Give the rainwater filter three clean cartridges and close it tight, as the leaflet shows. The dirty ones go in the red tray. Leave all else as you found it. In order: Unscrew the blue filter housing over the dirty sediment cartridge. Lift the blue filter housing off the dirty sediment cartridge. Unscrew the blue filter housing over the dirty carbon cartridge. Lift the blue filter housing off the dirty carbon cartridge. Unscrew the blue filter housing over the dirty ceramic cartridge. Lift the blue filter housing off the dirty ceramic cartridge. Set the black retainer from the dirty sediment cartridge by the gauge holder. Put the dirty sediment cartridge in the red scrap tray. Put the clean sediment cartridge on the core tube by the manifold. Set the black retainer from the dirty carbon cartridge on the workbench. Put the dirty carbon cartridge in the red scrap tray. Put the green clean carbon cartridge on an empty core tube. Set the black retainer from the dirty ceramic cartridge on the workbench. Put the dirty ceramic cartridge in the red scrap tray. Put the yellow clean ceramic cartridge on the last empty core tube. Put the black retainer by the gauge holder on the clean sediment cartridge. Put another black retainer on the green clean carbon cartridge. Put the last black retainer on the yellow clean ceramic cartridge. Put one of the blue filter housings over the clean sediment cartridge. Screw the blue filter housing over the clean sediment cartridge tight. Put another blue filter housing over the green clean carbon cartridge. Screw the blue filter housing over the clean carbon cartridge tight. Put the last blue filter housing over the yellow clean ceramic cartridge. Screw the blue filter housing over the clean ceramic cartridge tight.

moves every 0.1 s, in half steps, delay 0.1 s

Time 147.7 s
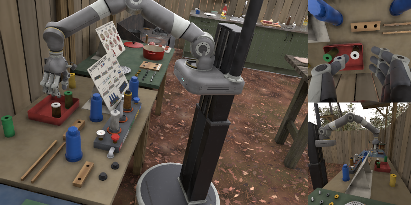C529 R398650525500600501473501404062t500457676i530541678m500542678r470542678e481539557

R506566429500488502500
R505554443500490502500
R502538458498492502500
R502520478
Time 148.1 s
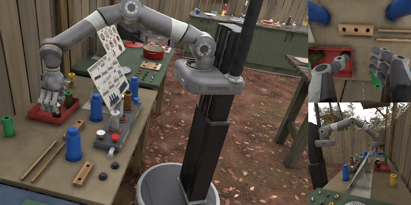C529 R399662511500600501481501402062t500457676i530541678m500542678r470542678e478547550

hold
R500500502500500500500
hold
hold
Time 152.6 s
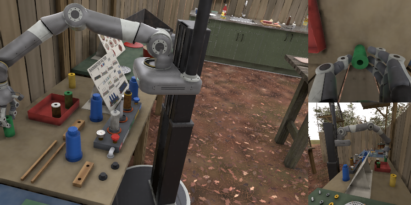C529 R345678497500600501481500402042t500468676i530530678m500533678r470531678e421558535

R500466500
R502434500
R508410503t500505499m500492498
R523404506500498500500i500499500
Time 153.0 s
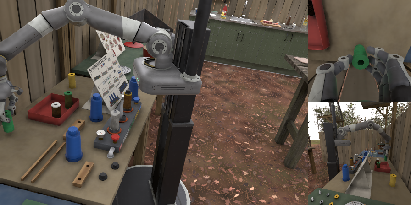C529 R347663498499600500482500402041t500469675i530527677m500533678r470528677e424548536

R552422516
R579444525500498498500i500499500e540410545
R593458530500496498500
R597462532
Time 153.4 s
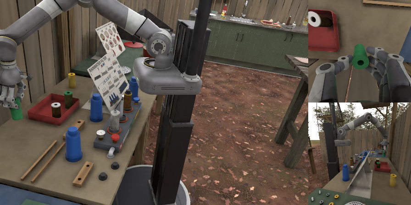C529 R361652502499600500484500401041t500469675i530526677m500533678r470528677e433527544

R599464531500498498500
R599464531500496498500
R597464532
R597464532500498496500
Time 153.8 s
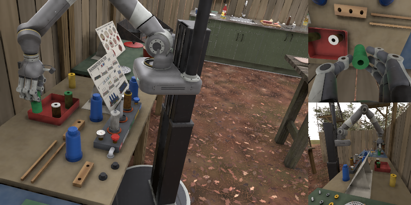C529 R383644510498600500486500401041t500469675i530526677m500533678r470528677e447510550

R597464530500496496500
R597464530502496498500
R595464530
R591466528500498498500
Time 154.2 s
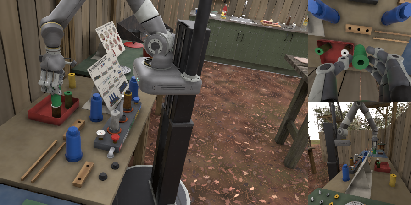C529 R407635517498600501489500401041t500469675i530526677m500533678r470528677e464496553

R576472523500496496500
R558478519
R529488510
R508496501500500498500
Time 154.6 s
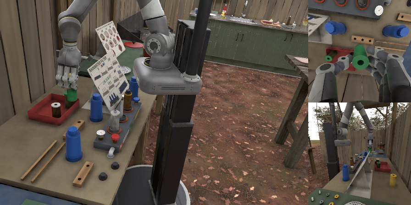C529 R418631520499600501490500400041t500469675i530526677m500533678r470528677e477489553

hold
hold
R500500500
B493500499
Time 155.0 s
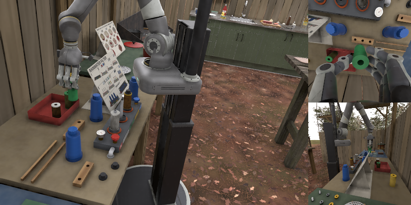C529 R418631520500600500490500400041t500469675i530526677m500533678r470528677e476489553

B481500496
B469500494
B458500491
B449501489
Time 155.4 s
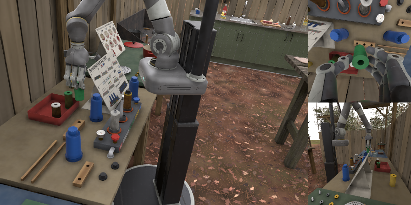C529 R430631525500600500488501401041t500469675i530526677m500533678r470528677e489489557

B443501488
B440501489
B440501489
B442500489
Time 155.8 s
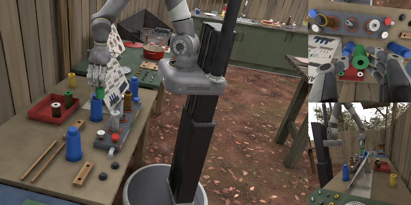C529 R455631535500600500485500401041t500469675i530526677m500533678r470528677e515489564

B447500490
B455500490
B466500492
B478500495
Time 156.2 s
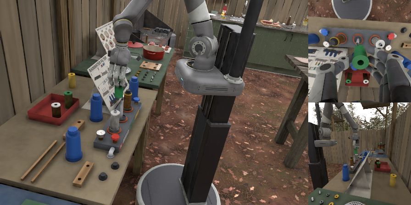C529 R475631542500600500482500402041t500469675i530526677m500533678r470528677e535489569

B490500498
hold
hold
hold
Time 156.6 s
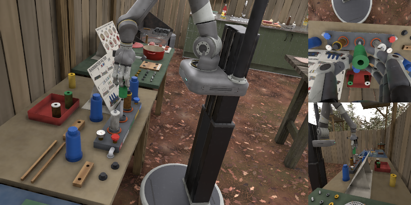C529 R477631542500600500482500402041t500469675i530526677m500533678r470528677e538489570

hold
hold
hold
R498508502
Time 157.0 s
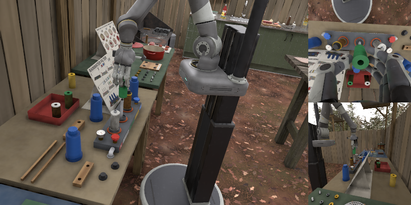C529 R477631542500600500482500402041t500469675i530526677m500533678r470528677e538489569

R498514504
R498510502
hold
hold
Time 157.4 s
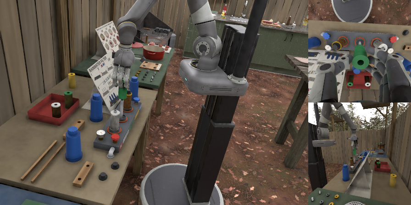C529 R477633543500600500482500402041t500469675i530526677m500533678r470528677e536490570

hold
R502528502498500500500
R502556504496500502500
R502568502
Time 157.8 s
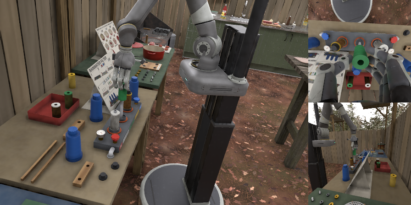C529 R477640543499600499482499402041t500469675i530526677m500533678r470528677e531493571

R502568500498500502500
R502570500498500502500
R500570500498500502500
R500564500
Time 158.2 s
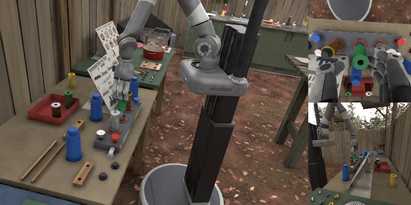C529 R477656543499600497481497402041t500469675i530526677m500533678r470528677e519501571

R502554500
R502538500
R500524502
R500510500
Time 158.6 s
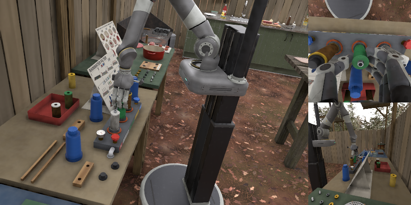C529 R477665543499600497481497402041t500469675i530526677m500533678r470528677e512506568

hold
hold
R500500500
Rt500503499m500493498
Rt500501500m500498500
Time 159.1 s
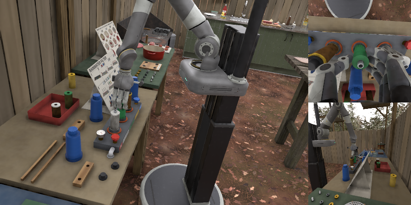C529 R477665543498600497481497402042t500468676i530526677m500534678r470528677e512506568

Rt500499500i500501500m500501500r500501500
Rt500498500i500503500m500502500r500503500
R500496500t500497500i500504500m500503500r500504500
R500470500t500495500i500505500m500504500r500505500
R502440502t500490500i500512501m500509500r500511501
R505418510i500511501m500506500
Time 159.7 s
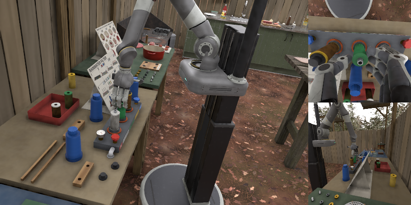C529 R477658543498600498481497402051t500464676i530532677m500538678r470533677e517502570

R504414520i500509501
R508434549502500498500t500496500r500504500
R513462577502500496500i500502500
R516484593502500496500
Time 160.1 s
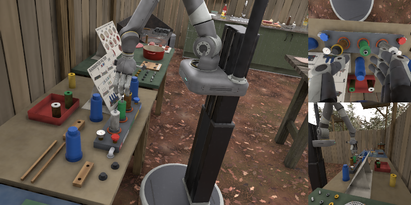C529 R479644553499600499482498402061t500457676i530541678m500542678r470541678e532493576

R516500593
R512516571
R508524549502500498500
R504518526
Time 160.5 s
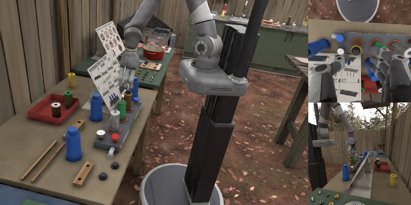C529 R482647570500600499482499402062t500457676i530541678m500542678r470541678e534494583

hold
hold
hold
R498520500t500504500i500495500m500495500r500496500
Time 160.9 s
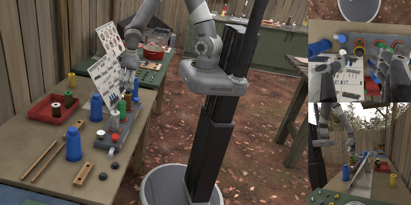C529 R482647571500600500482500402062t500457676i530541678m500542678r470542678e534495583

R498538500t500510500i500489500m500489500r500489500
R498542500502500502500t500503500i500498500m500498500r500499500
R500536500t500502500i500497500m500497500r500498500
R502520498t500505500i500496500m500496500r500495500
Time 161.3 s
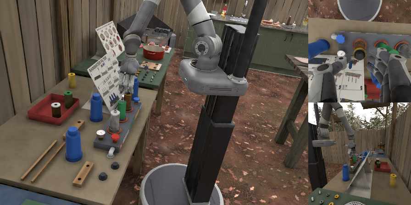C529 R482656571500600500482500402051t500462676i530536678m500536679r470537678e526499583

R500504500500500500500t500505500r500495500
Rr500495500
Rt500502500r500499500
Rt500503500i500496500m500496500r500497500
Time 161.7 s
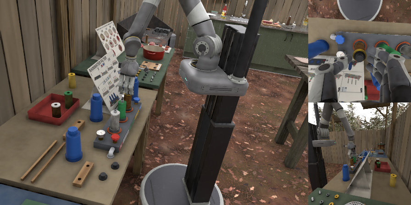C529 R482656571500600500482500402041t500466676i530530678m500531678r470532678e526499583

Rt500511500i500488500m500488500r500489500
Rt500512500i500487500m500487500r500488500
Rt500512500i500493500m500489500r500488500
Rt500505500i500494499r500495500
Rt500501500i500499500m500498499r500499500
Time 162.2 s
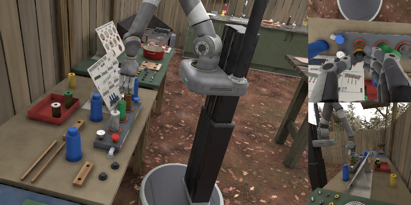C529 R482656571500600500482500402021t500476676i530519678m500521679r470520678e526499583

Rt500503498i500497499m500496498
Rt500505498m500495498r500499499
R500496500i500498499r500499499
R502476500i500498499m500494498r500498499
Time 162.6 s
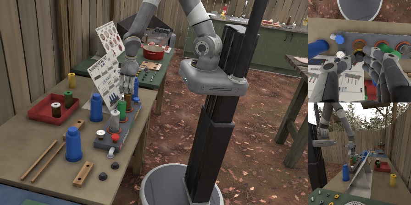C529 R482656571500600500482500402021t500477676i530517678m500521679r470519678e526499583

R502452504
R508432517i500499500
R515428539
R526456566e562480521
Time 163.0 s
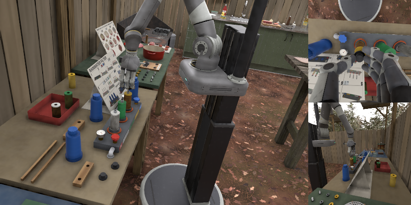C529 R483644574499600501482501402021t500477676i530516677m500521679r470518677e539492583

R534492585
R536512595
R536516595
R538518595
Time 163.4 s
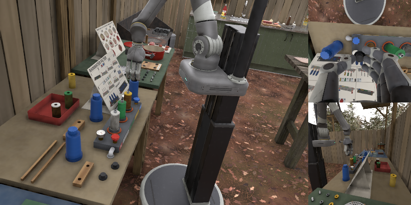C529 R490643593500600500482500402021t500477676i530515677m500521679r470518677e547492591

R538518595
R536518595
R536518595
R536518593
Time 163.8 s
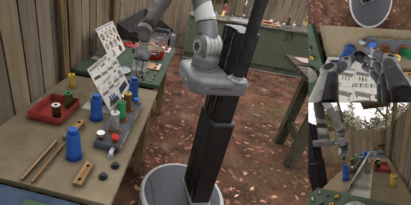C529 R499647614500600500482500402021t500477676i530515677m500521679r470518677e552495601

R536518593
R536518593
R536522593
R531542580
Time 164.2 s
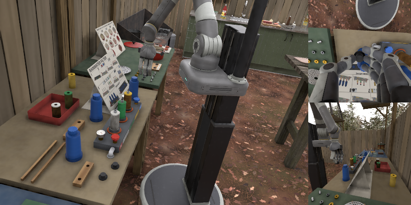C529 R508652638500600500482500402021t500477676i530515677m500521679r470518677e558501612

R523566560
R516586541
R508596523
R503598508
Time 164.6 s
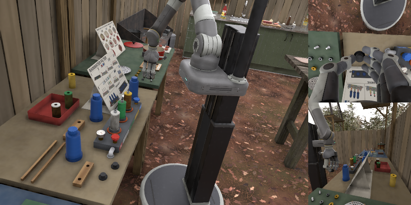C529 R512670648500600499482499402021t500477676i530515677m500521679r470518677e554514625

R500594500
R498578498
R498558496
R498530496
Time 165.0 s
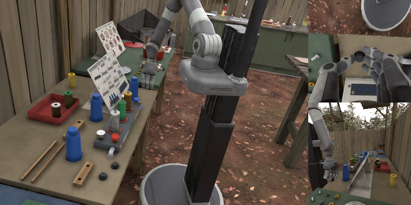C529 R512686648500600500482500402021t500477676i530515677m500521679r470518677e544527631

hold
R500500500
hold
hold
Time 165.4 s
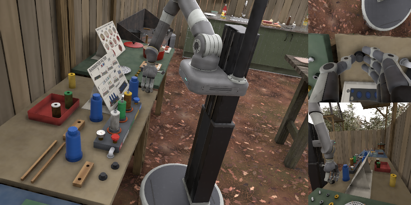C529 R512689648500600500482500402021t500477676i530515677m500521679r470518677e543527631

hold
R500512498
R498526498
R498526498
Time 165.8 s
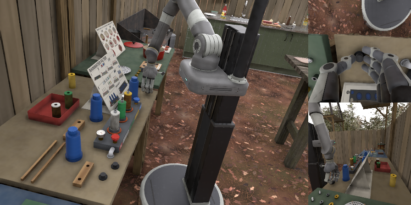C529 R512692648500600500482500402021t500477676i530515677m500521679r470518677e542530632

R498518498
R500508500
hold
hold
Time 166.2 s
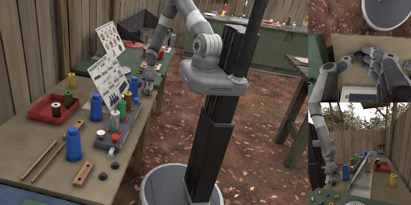C529 R511694648500600500482500402021t500477676i530515677m500521679r470518677e540532632

R500500500500502500500t500503499m500495499
Rt500501500m500498500
Rt500499500i500501500m500501500r500501500
R502496500t500498500i500503500m500502500r500503500
